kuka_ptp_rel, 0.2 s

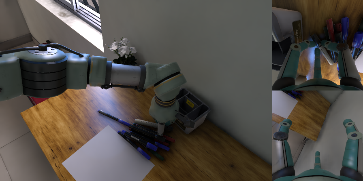R joints 30 -3 -24 123 66 -119 125, 512 48 207, 55 59 -59, 74 -67 2, 142, tips 0 -82 147, 71 41 147, -71 41 147. L joints 65 41 -64 38 -140 90 -133, 602 521 18, 8 10 -99, -20 -97 -12, 17, tips 0 20 146, 13 -8 145, -12 -7 144. Torso joints 348. Camera 513 149 569, -1 69 -72, 100 5 3

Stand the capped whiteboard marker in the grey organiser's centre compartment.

R: PTP_REL {A1 -0.05, A2 0.06, A3 0.03, A4 0.16, A5 0.09, A6 -0.07, A7 0.07}
L: PTP_REL {A1 0.82, A2 2.53, A3 -0.34, A4 5.03, A5 -0.09, A6 1.95, A7 1.50}
L: GRIP(1.6)
L: SET_thumb({thumb_x 0.0, thumb_y -1.4, thumb_z -1.6})
L: SET_middle({middle_x -1.2, middle_y 0.5, middle_z 0.0})
